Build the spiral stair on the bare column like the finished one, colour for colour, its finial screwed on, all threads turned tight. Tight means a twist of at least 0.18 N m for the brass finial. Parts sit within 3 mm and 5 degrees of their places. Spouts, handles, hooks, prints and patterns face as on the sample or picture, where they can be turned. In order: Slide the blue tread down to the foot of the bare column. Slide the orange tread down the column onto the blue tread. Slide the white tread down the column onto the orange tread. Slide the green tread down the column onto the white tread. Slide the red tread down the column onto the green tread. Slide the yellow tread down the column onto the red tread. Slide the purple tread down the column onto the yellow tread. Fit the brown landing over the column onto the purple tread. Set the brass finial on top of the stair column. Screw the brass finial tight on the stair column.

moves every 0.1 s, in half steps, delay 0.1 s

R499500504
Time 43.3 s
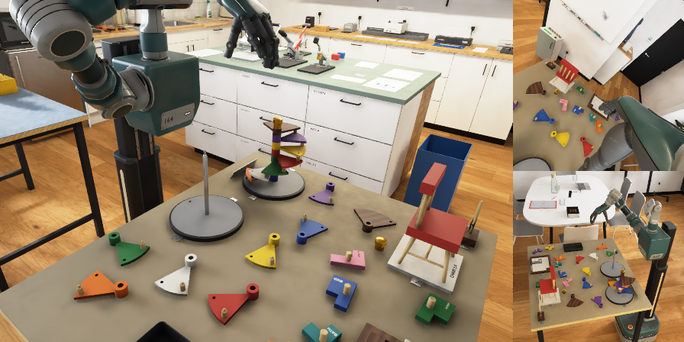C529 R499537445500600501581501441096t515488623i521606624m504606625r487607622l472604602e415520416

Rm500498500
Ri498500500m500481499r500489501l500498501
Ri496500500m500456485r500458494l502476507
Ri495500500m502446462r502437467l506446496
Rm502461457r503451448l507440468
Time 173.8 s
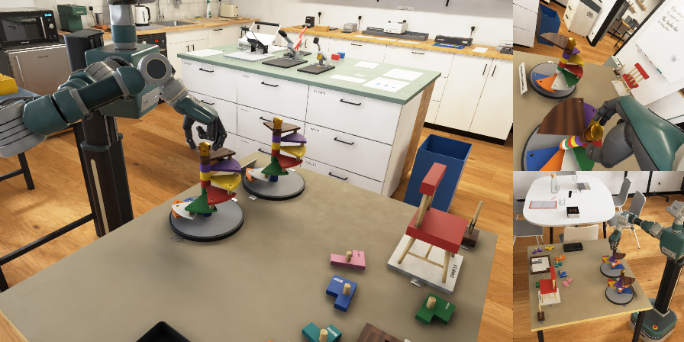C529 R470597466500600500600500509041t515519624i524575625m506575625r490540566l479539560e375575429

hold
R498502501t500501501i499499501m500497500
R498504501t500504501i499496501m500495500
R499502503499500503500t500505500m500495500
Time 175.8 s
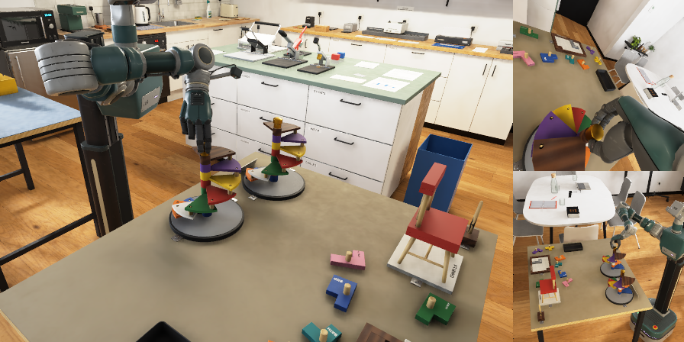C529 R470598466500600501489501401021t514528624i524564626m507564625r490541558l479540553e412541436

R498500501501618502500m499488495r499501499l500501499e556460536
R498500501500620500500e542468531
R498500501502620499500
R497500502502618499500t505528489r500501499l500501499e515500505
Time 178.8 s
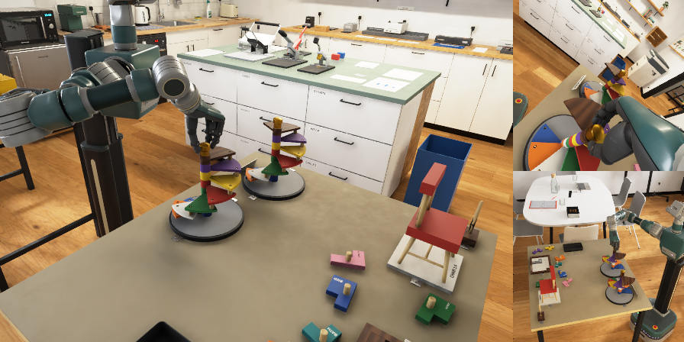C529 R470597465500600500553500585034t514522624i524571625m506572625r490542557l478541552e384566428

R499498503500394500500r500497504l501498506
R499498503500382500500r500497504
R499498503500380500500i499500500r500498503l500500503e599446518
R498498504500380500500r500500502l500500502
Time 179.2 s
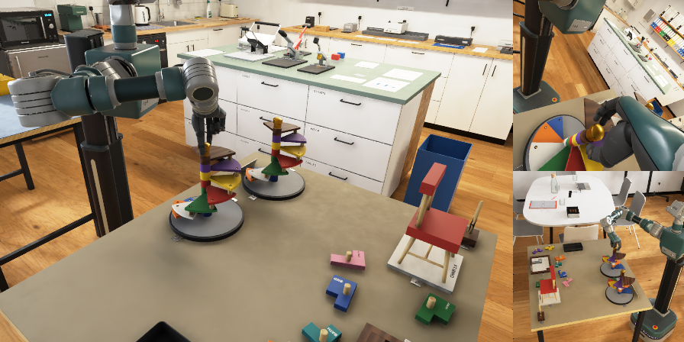C529 R470597465500600500481500598041t515519624i524575625m506575625r490540563l479539558e402554430

R498498504499380498500r500500502
R498500504499380498500e576472527
R499500503500380500500r500501501e565462531
R498498504498380501500r500501501e549438539
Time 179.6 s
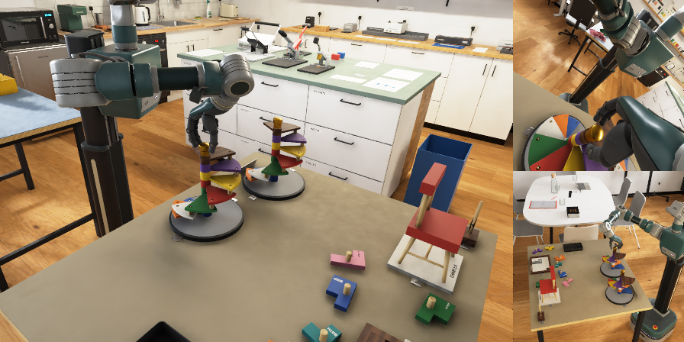C529 R470597466501600501413501550041t515519624i523575625m506575625r490539565l478539559e418547436

R498498504497380499500e532426542
R497496502497380499500e516438535
R498498501500380500500e501464518
R498500501501382502500
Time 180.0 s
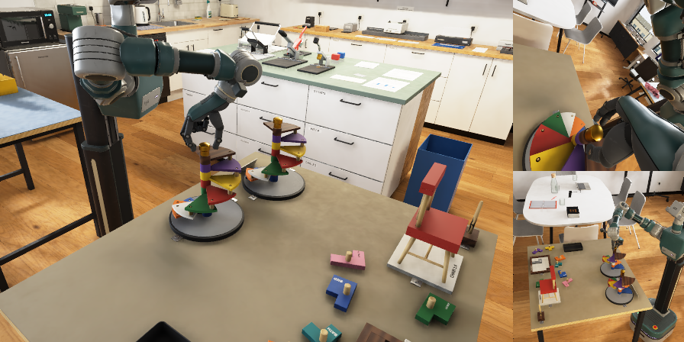C529 R470597466501600500405501468041t515519624i523575625m506575625r490540566l478539559e422535442

R499500503500382500500e475502489
R498500504500380500500
R498498504500380500500e441518472
R498498504499382498500
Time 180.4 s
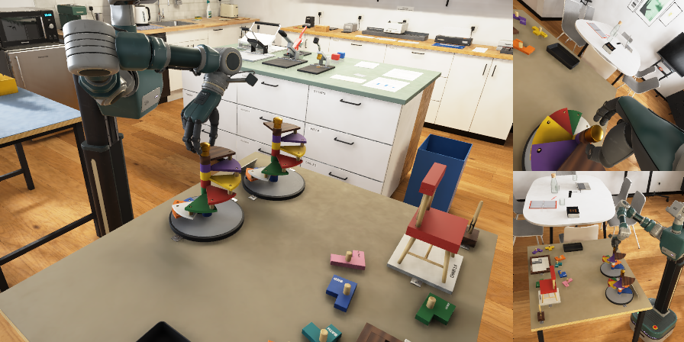C529 R470598465500600502462501407041t515519624i523575625m506575625r490540566l478539559e414537439

R499498503499382498500
R499498503498380501500
R499498503498380501500
R498500504499382498500
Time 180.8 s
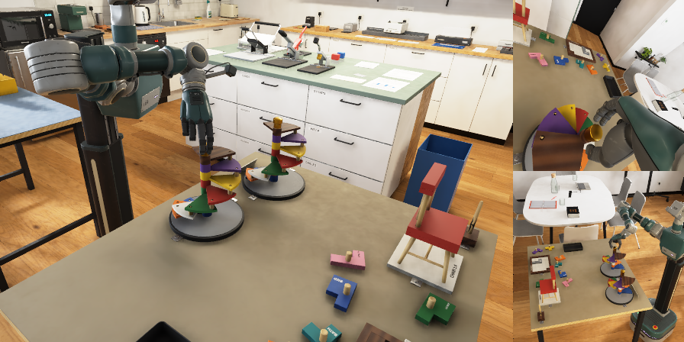C529 R470597465499600501544501410041t515519624i523575625m506575625r490540566l478539559e395551431

R498500504499384498500
R498500501500388500500
R500498500500390500500
R501498502502404499500
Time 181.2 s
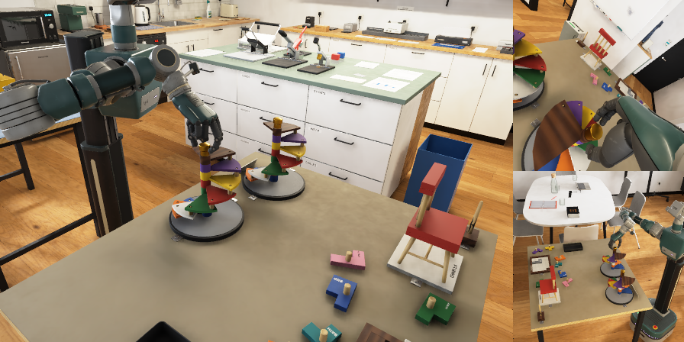C529 R470597466499600500596501471041t515519624i523575625m506575625r490540566l478539559e378571429

R499500503502420499500
R499500503502448499500
hold
hold
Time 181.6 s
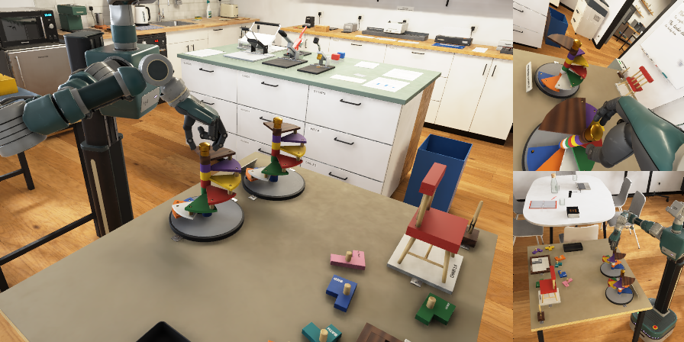C529 R470597466499600500598500519041t515519624i523575625m506575625r490540566l478539559e375575429

hold
R498500504499500498500t500504500i500497500m501496500
R498502504t500505500i500496500m501495500
Ri500496500m500495500
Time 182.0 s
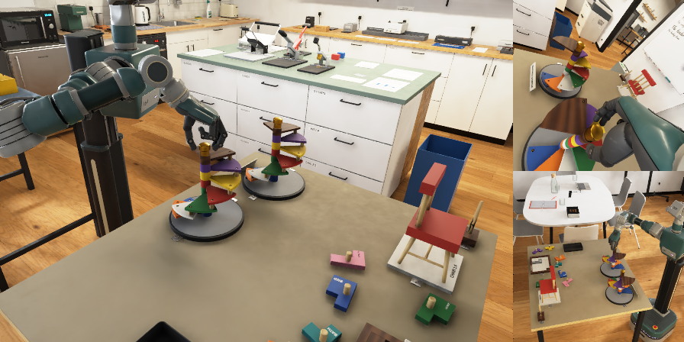C529 R470597466500600500598500519035t515522624i523572625m507572625r490540566l478539559e375575429

Rt500504500i500496500m500495500
Rt500504500i500496500m500495500
Rt500504500i500496500m500495500
Rt500504500i500496500m500498500
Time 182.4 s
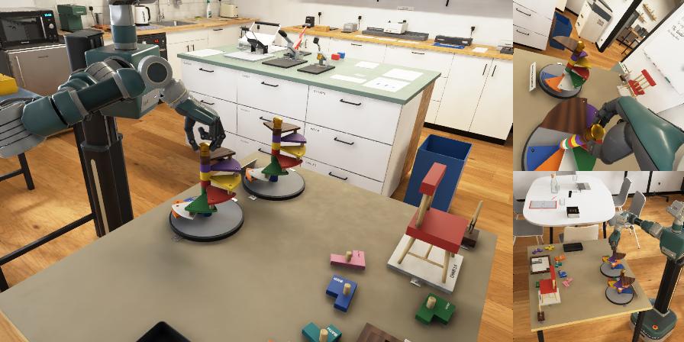C529 R470598466500600500598500519026t515526624i523567625m506567626r490540566l478539559e375575429

R498498501498504501500t500499500i500496500m500500499
R498500501498526501500t500507498i500497499m500495498
R498500504500552500500t502522493i499491497m499488496r500500497l501500498
R498500504500578500500t503528490i498488496m499486495
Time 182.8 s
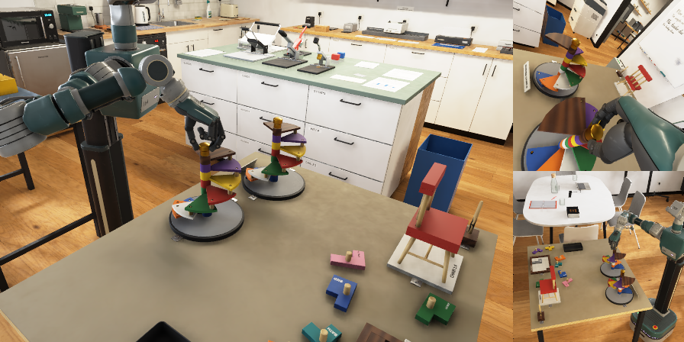C529 R470598466500600500600500502022t515528624i524566625m506565625r490540565l479539559e376574429

R498500504500596500500i498487496r500500497l501500497
R499498503500608500500t504528489i498485495m500485494r500500497
R499498503500612500500t504531487i498483494m500483493r500500497l501500498e584416501
R499498503500614500500t505535484i497481493m499482492r500500497l500500498
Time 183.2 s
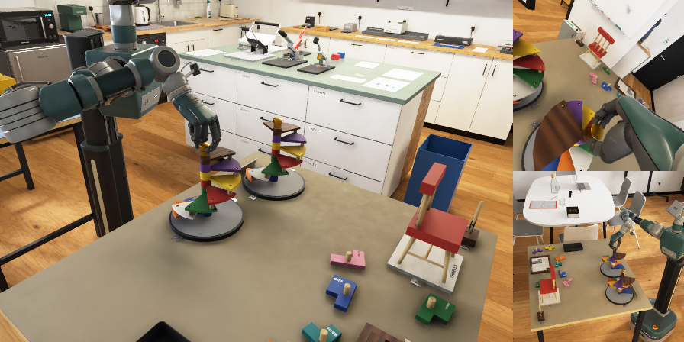C529 R470598466499600500576501435021t515529624i525565625m507565625r490540561l479539556e388561429

R499498503500616500500r500500497l500500498e603398525
R499500503500618500500t505536484l500500498
R498498501500620500500r500501498l500501498e594430537
R498500501501618502500e581446538
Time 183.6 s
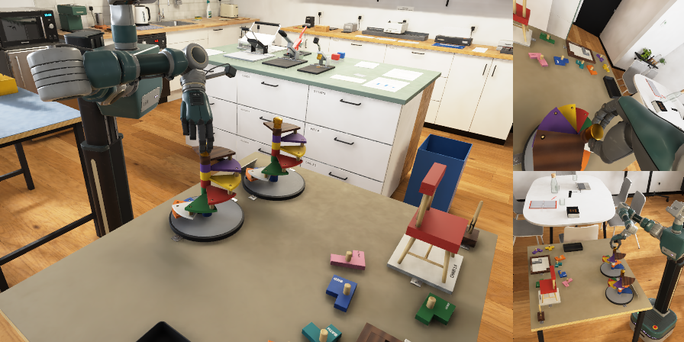C529 R470598466500600500504500400020t515529624i524565625m506564625r490540558l479540553e409544435

R498500501501618502500e567454539
R497500499503620501500r499501499l500501499e551462535
R497500499502620499500e537474527
R497500499502620499500
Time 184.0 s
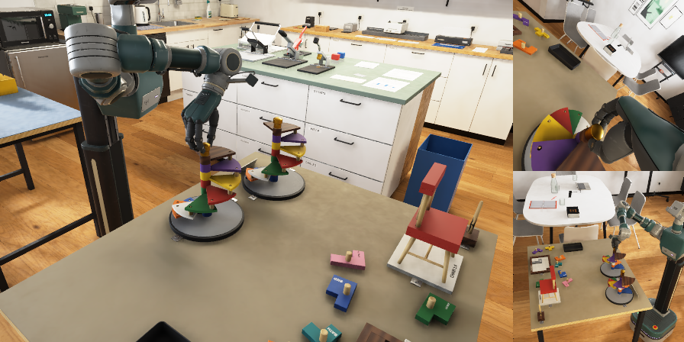C529 R470598466500600500429500430020t514529624i524565625m506564625r490541557l478541552e421535442

R496500500502620499500r500501499l500501499e512502505
R496500500503620501500
R497498502503618501500
R497500502502620499500
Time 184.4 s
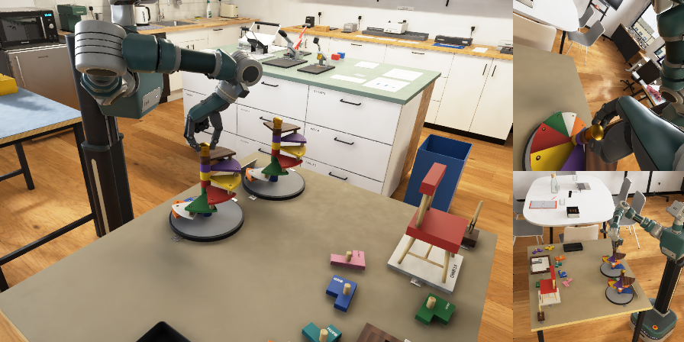C529 R471598466500600500400500506020t514529624i524564625m506564625r490542556l478542551e421536442

R497500502502620499500e454548462
R497500502503620498500e438562455
R497500502503620498500e424572454
R498498504502620499500t510536483i497484494r500501499e413574459
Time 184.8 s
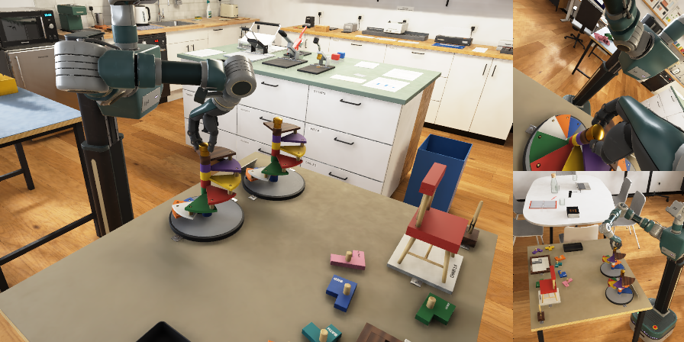C529 R470598465500600499437500578020t510529624i524563624m506565625r490542556l478542551e410547434

R498500504502620499500
R499498503502622496500t513536483m499481491r500501500
R499498503502622496500
R499498503502606496500
